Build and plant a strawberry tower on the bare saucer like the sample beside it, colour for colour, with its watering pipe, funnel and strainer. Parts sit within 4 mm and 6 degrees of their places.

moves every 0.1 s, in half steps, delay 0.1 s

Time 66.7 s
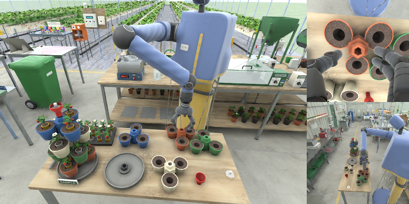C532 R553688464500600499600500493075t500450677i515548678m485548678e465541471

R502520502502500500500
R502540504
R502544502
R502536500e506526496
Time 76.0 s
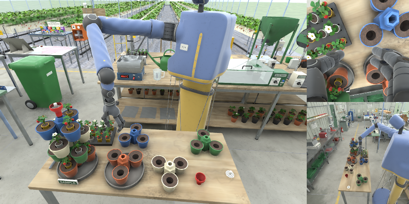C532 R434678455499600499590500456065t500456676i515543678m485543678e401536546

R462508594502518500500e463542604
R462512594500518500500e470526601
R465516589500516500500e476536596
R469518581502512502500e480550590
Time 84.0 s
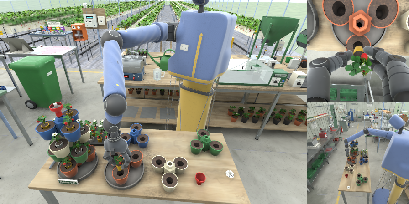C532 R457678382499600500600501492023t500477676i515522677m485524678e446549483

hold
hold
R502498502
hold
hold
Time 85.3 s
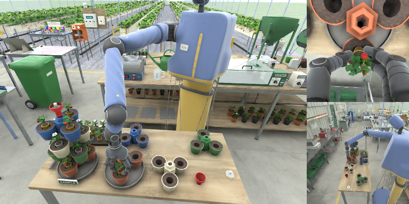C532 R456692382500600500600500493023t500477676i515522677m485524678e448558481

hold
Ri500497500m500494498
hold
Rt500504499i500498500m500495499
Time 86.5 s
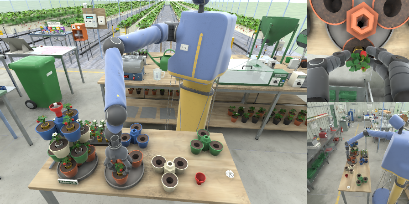C532 R456691382500600500600500493041t500468677i515531678m485532679e447558481

R502472502
R502460500
R502444500
R504434502
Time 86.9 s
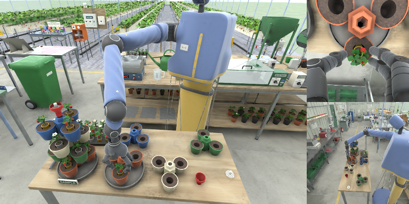C532 R456685382500600499600500493051t500463677i515536678m485537679e446554482

R504428502
R504428506
R510448527502496500500e487466513
R514470549500492500500e472468526
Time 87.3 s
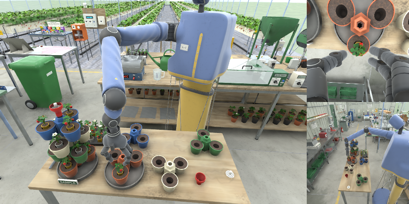C532 R457670383499600499600501493051t500462677i515536678m485537679e444546485

R515492577500486500500
R510502599502480500500
R503510610502476498500
R495514609502474498500
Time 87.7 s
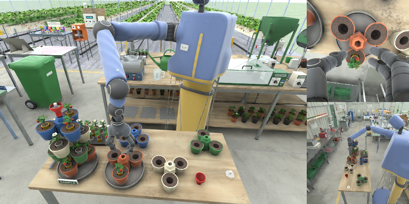C532 R459670403499600499600501508051t500462677i515536678m485537679e429538499

R485518608502474498500
R475522605502472500500e447496567
R464524601502472500500e451496566
R456524596502472500500e454498568
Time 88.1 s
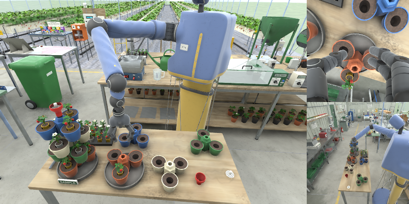C532 R454674423499600499597501526051t500462677i515536678m485537679e420537511

R445524591502470498500e454502572
R437524586502470498500e456504574
R428524578500474500500e460510572
R424524569500476500500e458534576
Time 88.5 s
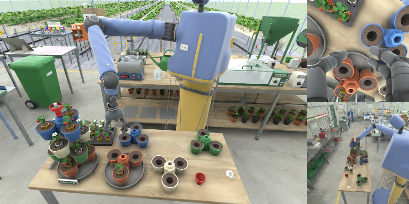C532 R439681444500600499588500548051t500462677i515536678m485537679e408536531

R419520561502478500500e462534573
R420520553502482500500
R437512533500486502500
R456508522500492502500e486522529
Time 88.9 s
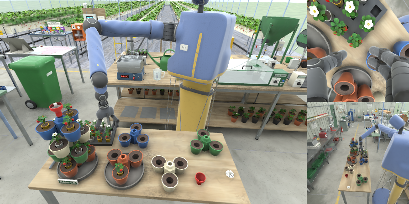C532 R422685455500600500580500560051t500462677i515536678m485537679e401541544

R479502510500496502500
R494500504
hold
hold
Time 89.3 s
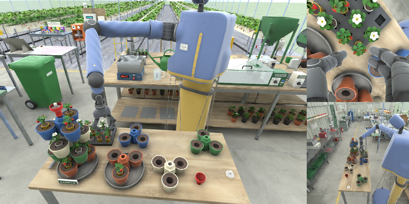C532 R419686456500600500579500561051t500462677i515536678m485537679e400542547

hold
hold
R502496500
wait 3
R506520499
R506546501
R504566502
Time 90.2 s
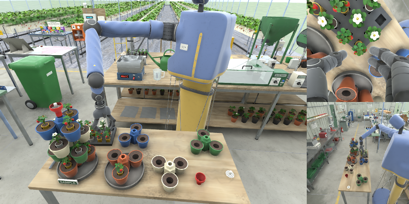C532 R419689456500600500579500561051t500462677i515536678m485537679e401546545

R504572502
R504562502
R504546502e505532486
R502532502
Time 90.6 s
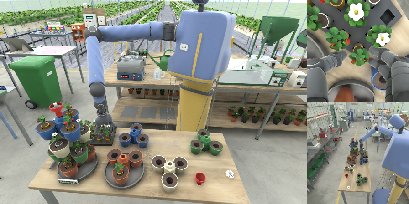C532 R419703456500600501579500561051t500462677i515536678m485537679e401553543

R504522502
R504512502
hold
hold
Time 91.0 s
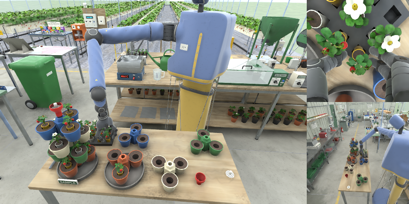C532 R419709456500600500579500561051t500462677i515536678m485537679e402556541

hold
R502496500t500506499i500495500m500494499
hold
Rt500505500m500494500
Rt500504500i500495500m500495500
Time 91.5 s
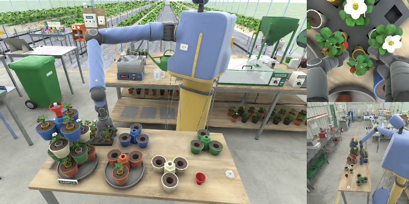C532 R419709456500600500579500561042t500467676i515532678m485532678e402556541

Rt500504500i500495500m500495500
Rt500505500m500495500
Rt500505500i500495500m500495500
Rt500504500i500496500m500495500
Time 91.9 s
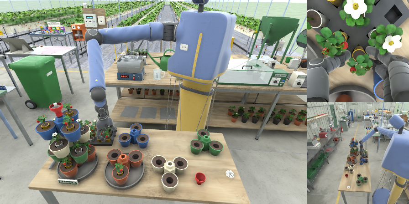C532 R419709456500600500579500561032t500472676i515527678m485527678e402556541

Rt500504500i500496500m500495500
Rt500504500i500495500m500495500
Rt500499500m500495500
Rt500501500i500499500m500499500
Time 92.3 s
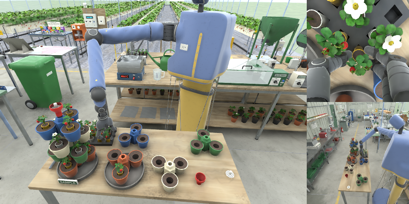C532 R419709456500600500579500561025t500475677i515523678m485522679e402556541

Rt500505499i500498499m500497499
Rt500508498i500498499
R502486502i500497499m500496499
R502464502t500507498i500495499m500494498
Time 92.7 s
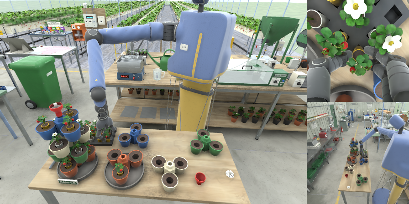C532 R419708456500600500579500561024t500476677i515523678m485522679e402556541

R504438500t500506498
R504416502e495452514
R502404500
R502402500
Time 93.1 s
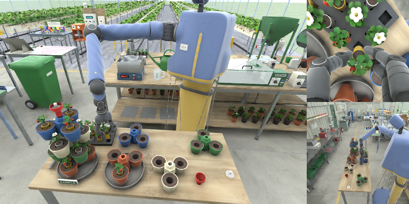C532 R419692456499600500579501561023t500476677i515523678m485522678e400546546

R507418493
R512436481500496500500
R523458460502492500500e515478465
R537474435502488500500e527486436
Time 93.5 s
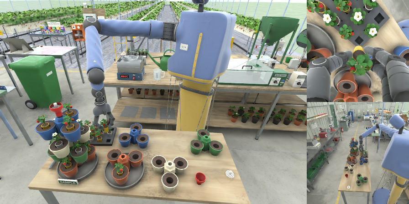C532 R421678452500600499577501563023t500476677i515523678m485522678e401539545

R545484416500484500500e537498415
R551492409500482500500e541502412
R550496407500480500500
R551500409500480500500
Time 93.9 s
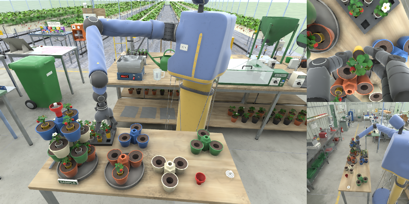C532 R431677433500600500568500573023t500476677i515523678m485522678e410538526

R549502412498480502500
R547502414498482502500
R540502426498486500500
R531502445498492500500e538508449
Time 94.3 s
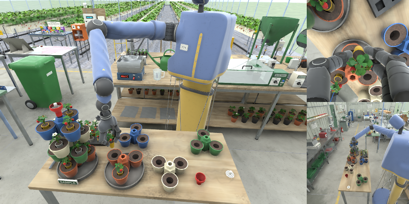C532 R439677416500600500559500581023t500476677i515523678m485522678e418539513

R519500468e525504468
Re511508485
hold
hold
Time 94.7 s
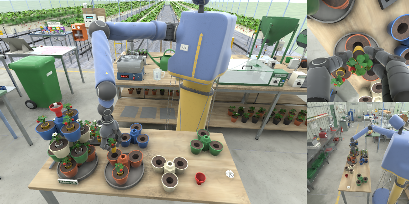C532 R443678410499600500557500582023t500476677i515523678m485522678e424540505

R504498502500498500500
hold
hold
R504522496
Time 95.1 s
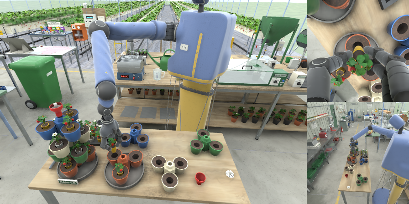C532 R443678410500600500557500582023t500476677i515523678m485522678e424540505

R503548494
R504556498
R502546500
R502534502
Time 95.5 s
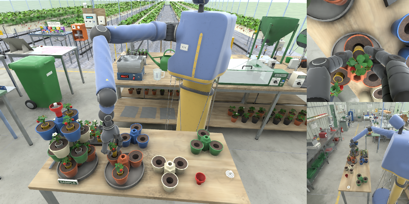C532 R443689409500600500557500582023t500476677i515523678m485522678e425548503

R504524502
R504510502
hold
hold
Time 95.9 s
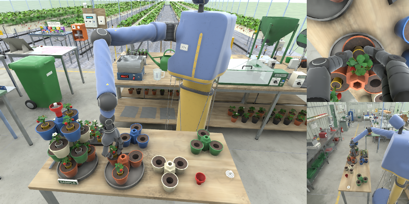C532 R443692410500600500557500582023t500476677i515523678m485522678e425550502

Rt500504499i500496499m500496499
R502496500t500501500i500499500m500499500
R502494500t500499500i500501500m500501500
Rt500498500i500502500m500502500
R504492502t500497500i500504500m500504500
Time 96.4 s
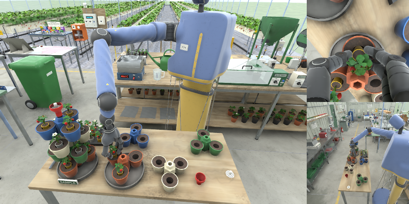C532 R443692409500600500557500582026t500475677i515524679m485523679e425550502

R504490502t500496500i500505500m500505500
R502486502t500489500i500511500m500512500
R502484502t500489500i500510500
R502472500
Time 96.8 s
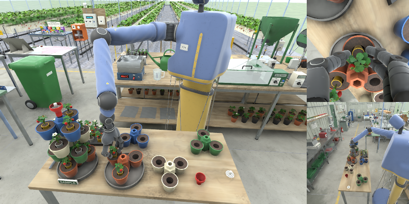C532 R443690410500600500557500582041t500468677i515531679m485531679e425549503

R504460500
R504446500e502470500
R504438502e502462502
R504428500
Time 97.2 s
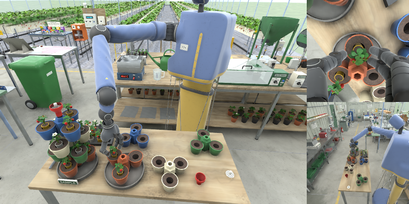C532 R443682410500600500557501582052t500462677i515536679m485536679e424541504

R502428504
R500442522
R498468548
R490484573
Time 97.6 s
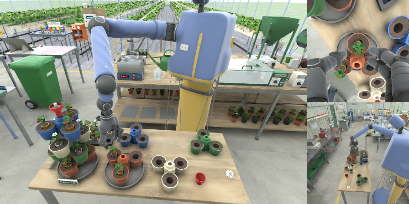C532 R442669413499600500557501582052t500462677i515537679m485536679e421534511

R482492590500502500500
R472498601e454492574
R468500601502502500500
R462504598
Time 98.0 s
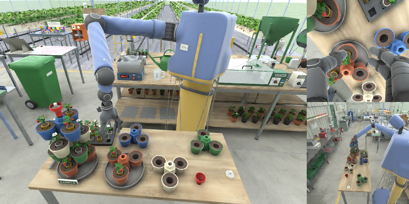C532 R437668432499600499557501582052t500462677i515537679m485536679e410531528

R456508594
R447510591502502500500
R443510587e467504581
R439512581500502500500e465522587
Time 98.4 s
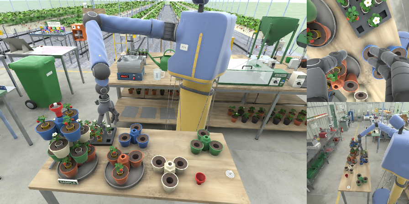C532 R427671452499600500558501581052t500462677i515537679m485536679e402531546

R434512578500502500500e466538591
R426516575e471534587
R421514567500502500500
R419516561
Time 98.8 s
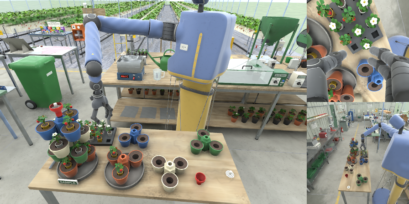C532 R411674469499600499559501581052t500462677i515537679m485536679e396537566

R418516555e485532563
R414518549502502502500e487542557
R412520546e492532543
R411524538e494522529
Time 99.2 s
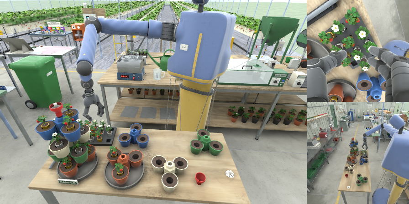C532 R394678479500600500560500580052t500462677i515537679m485536679e393542576

R420524527e497516514
R439524519500502502500
R463522511
R484510503
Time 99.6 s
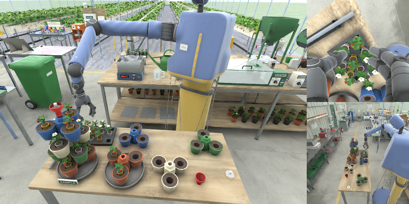C532 R376685486500600500561500579052t500462677i515537679m485536679e393546580

hold
hold
hold
R502522502498500500500
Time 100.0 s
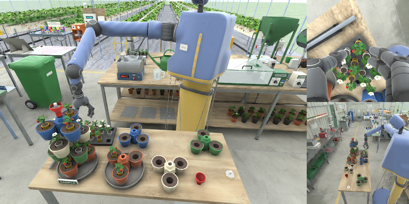C532 R375686486499600500561500579052t500462677i515537679m485536679e393547580

R500548502
R502568502
R502572500
R504562502e502534474
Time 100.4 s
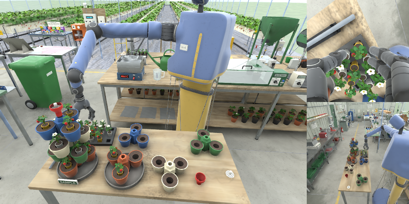C532 R374695486500600500561500579052t500462677i515537679m485536679e393552578

R504546502
R504530500
R504524502
R502510502
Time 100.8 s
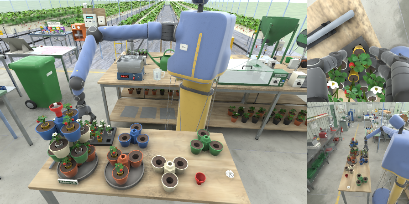C532 R374707486500600500561500579052t500462677i515537679m485536679e393558574

hold
hold
hold
Rt500506499i500494499m500494499
hold
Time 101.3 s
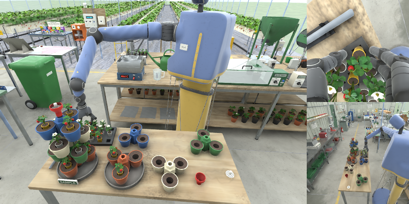C532 R374708486499600499561501579052t500462677i515536679m485536679e393558574

Rt500506500i500494500m500494500
Rt500505500i500495500m500495500
Rt500504500i500495500m500495500
Rt500505500i500495500m500495500
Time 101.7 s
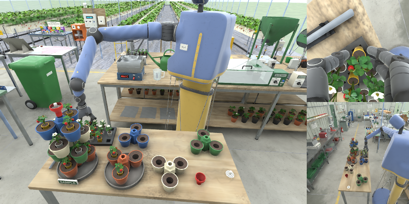C532 R374708486499600499561501579037t500469677i515529678m485529678e393558574

Rt500505500i500495500m500495500
Rt500505500i500495500m500495500
Rt500505500i500495500m500495500
Rt500505500i500495500m500495500
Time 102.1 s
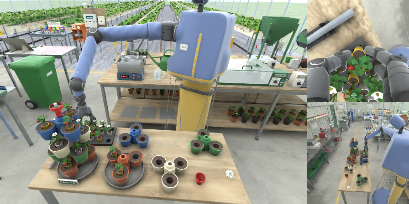C532 R374708486499600499561501579026t500475677i515524678m485524678e393558574

Rt500501500i500499500m500499500
Rt500503499i500498499m500497499
Rt500506497i500496498m500495498
hold
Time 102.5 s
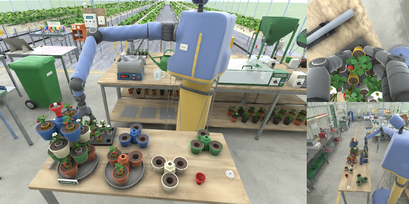C532 R374708486499600499561501579025t500475677i515523678m485523678e393558574

R502484500t500507498i500495499
R504462500
R504434500m500495499
R504410500
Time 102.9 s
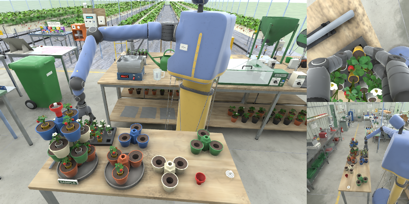C532 R374704486499600499561501579024t500476676i515522678m485522678e393555577

R504398500e499454516
R504402500e499454516
R511416491502498500500e502466502
R528436480502494500500e503474488
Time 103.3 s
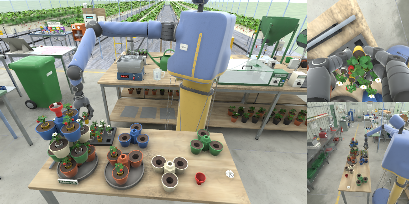C532 R375683486499600499561502579024t500476677i515522678m485523679e393545582

R551452464502490500500e505482465
R572458446502486500500e506482453
R585466439502484500500e509486441
R589470434500482500500e511488437
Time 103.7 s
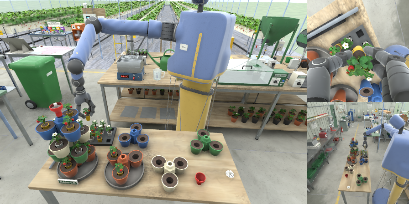C532 R384675479499600500555501583024t500476677i515522678m485523679e393541577

R589474434500480500500e513490435
R589478434500480500500e516488428
R589486434500478498500
R589488432500476498500
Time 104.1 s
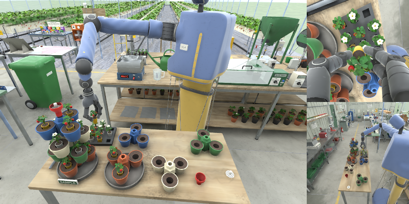C532 R405669463499600500541501591024t500476677i515522678m485523679e397537559

R591492432500476500500
R591492432500478500500e529498415
R591496434500476500500e531498417
R591500434500476500500e535502415
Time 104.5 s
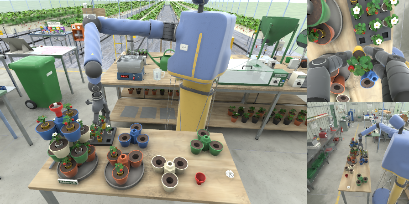C532 R423668448499600500525500597024t500476677i515522678m485523679e403536541

R591504434500476500500e537506417
R589506434500478498500e541510416
R589508434500478498500
R589510432498478500500
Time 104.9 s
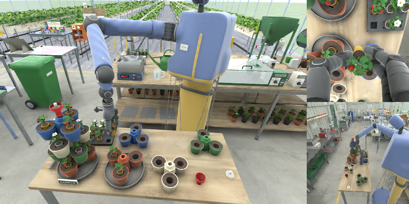C532 R440670435499600500509500600024t500476677i515522678m485523679e410536527

R591514432498478500500
R589516434500480500500
R587520436500482500500e559518419
R583522439498486500500
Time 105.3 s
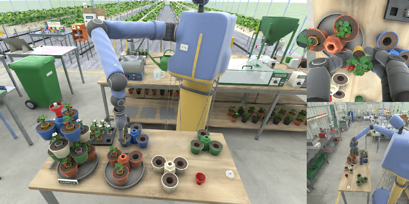C532 R461674418499600501492499600024t500476677i515522678m485523679e424540505

R570520448498488500500
R553516463498492500500
R532508479498494500500
R513502493
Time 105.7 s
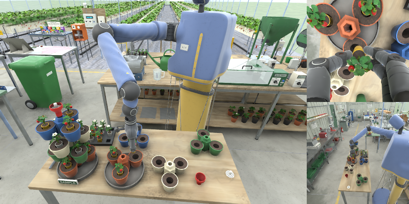C532 R474678408499600500484500599024t500476677i515522678m485522679e432543495

R504498500
hold
hold
R506522499
